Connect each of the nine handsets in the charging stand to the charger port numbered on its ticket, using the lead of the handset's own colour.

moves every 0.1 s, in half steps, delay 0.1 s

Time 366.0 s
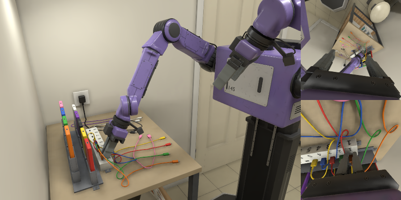C521 R452627428454586479542500409015e516518482 L553547402462586533435500424094e643518340

R498502499498502506500e475514537
R496502500493502517500e501500498
R496506498493502517500e513496475
R496510498
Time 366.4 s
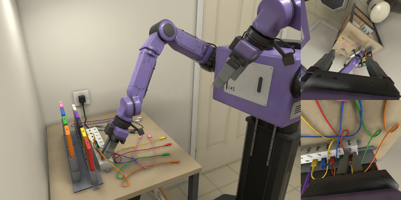C521 R452627428448582476542500409015e514518485 L553547402462586533435500424094e643518340

R498514499
R498518499
R498520499
R497524501
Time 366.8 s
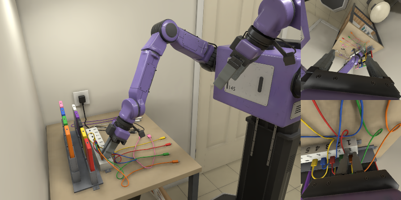C521 R452627428446580476541501409015e514519483 L553547403462586533435500424094e643518340

R499528502
R499530502
R501532503
R501532503
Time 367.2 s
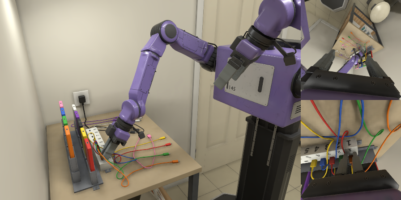C521 R452628427445580476541501409015e514520483 L554547402462586533435500424094e643518340

R502532501
R502536501
R502538501501500494500
R502542501
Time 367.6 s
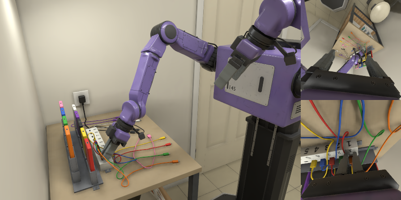C521 R452628427444579476541501409015e513520483 L554547403461586533435500424094e643518340

R494506499501500498500
hold
hold
hold
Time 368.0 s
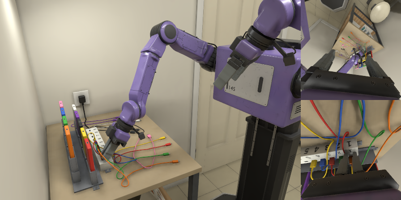C521 R452628427445580476542502409015e514520483 L553547402462586533435500424094e643518340

hold
hold
R494508498
R494510498
hold
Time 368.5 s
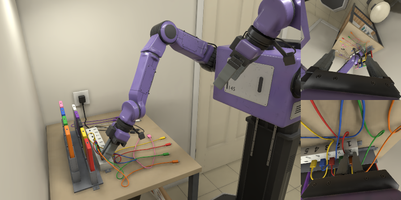C521 R452628427445580476542502409015e514520483 L553547402462586533435500424094e643518340

hold
hold
R494504498498500499510
R494498498498500499507
R494492499
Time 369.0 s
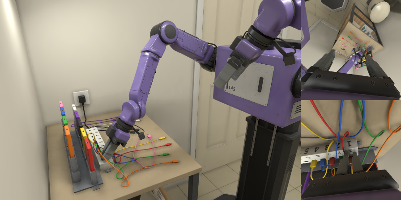C521 R452628427445580476542502409024e514520483 L553547402462586533435500424094e643518340

R496488500
R498488499
hold
hold
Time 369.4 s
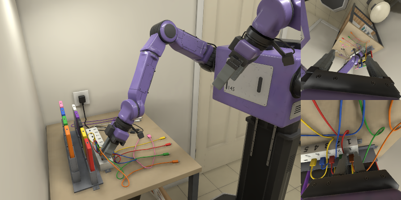C521 R451627427445580476542501409022e514519484 L553547402462586533435500424094e643518340

hold
R500500500500500500478
hold
hold
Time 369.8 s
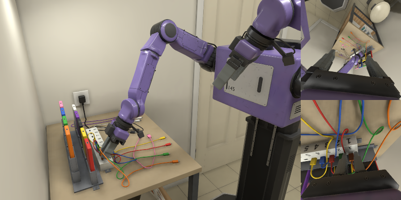C521 R451626427445580476542501409015e514518484 L553547402462586533435500424094e643518340

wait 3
R500502500
R500506500499500497500
R500510500498500495500
R500514500
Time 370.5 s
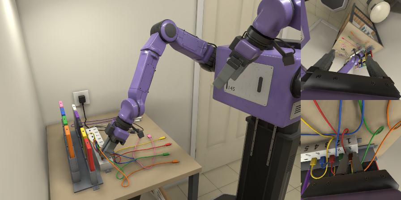C521 R451626427445580475542501409015e514519484 L553547402462586533435500424094e643518340

R500518500
R500522500
R500524500
R500526500
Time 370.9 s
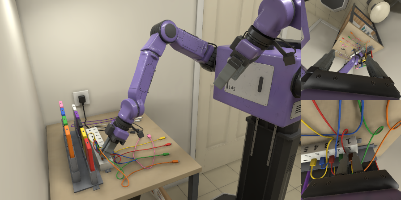C521 R451627427445580475542500409015e514519484 L554547402462586533435500424094e643518340

R499528502
R501526503
R499528502
R499532502
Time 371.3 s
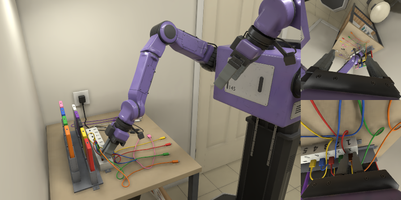C521 R451628427444579474542500409015e513520484 L554547403461586533435500424094e643518340

R499536502
R496506498501500498500
R497506501502500496500
hold
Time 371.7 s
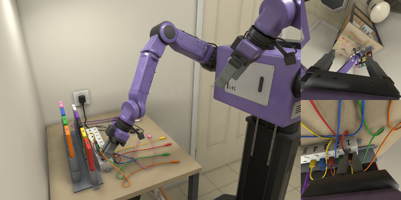C521 R451628427445579475542500409015e513520484 L553547402462586533435500424094e643518340

hold
hold
hold
R499508502502500496500
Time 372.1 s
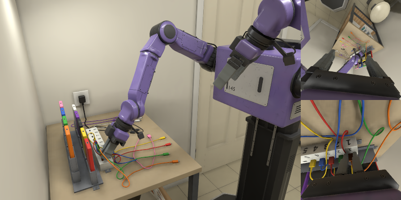C521 R451628427445580475542500409015e513520484 L553547402462586533435500424094e643518340

R499510502
hold
hold
hold
R499508502501500498510
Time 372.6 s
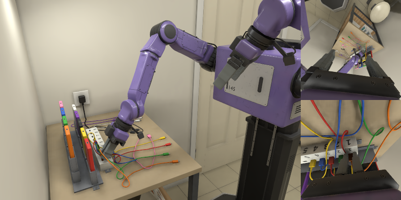C521 R451628427445580475542500409015e514520483 L553547402462586533435500424094e643518340

R503500503501500498508
R518480510
R533460519501500498504
R546446530508496501500
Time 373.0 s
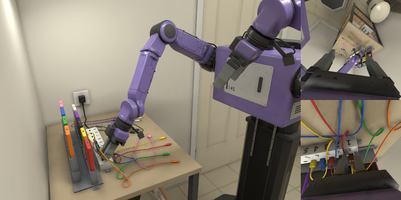C521 R452627428446580475542500409025e515517485 L553547402462586533435500424094e643518340

R555446540521492502500
R558456553540482504500
R558466564557474505500e559444484
R558474573566470502500e545456495
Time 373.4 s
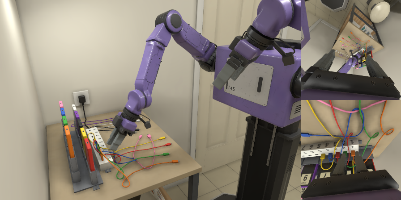C521 R461618434446582482547512413027e523506484 L553547402462586533435500424094e643518340

R560478578572468498500e532466507
R562480579575466493500e523472512
R564482579576464489500e518480510
R563490577573464486500e512488503
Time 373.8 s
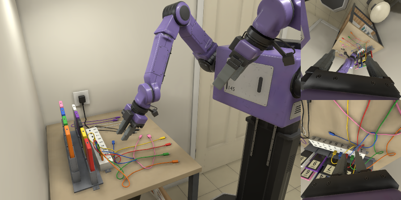C521 R470614446447585505562542434027e528501486 L553547402462586533435500424094e643518340

R561500576573466481500e507496494
R561514576572466478500e498508484
R561526576572466474500e493518475
R561532576572466470500e488526471
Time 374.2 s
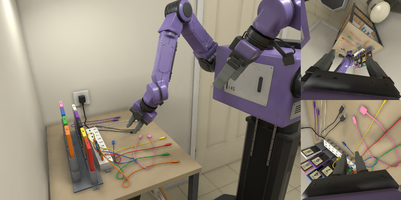C521 R480615459452583529576556468027e529501485 L553547402462586533435500424094e643518340

R560534573569468466500e485532470
R559534571568470462500e479538467
R556534567565472458500e477544466
R547536559564474456500e472554464
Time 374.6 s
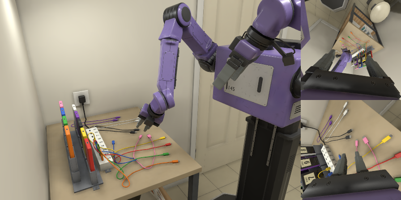C521 R490620470459575552589546503027e526506480 L553547402462586533435500424094e643518340

R536538548562476452500e468566463
R523542534559478449500e464578463
R514542523553480451500e465582465
R505532513539486464500
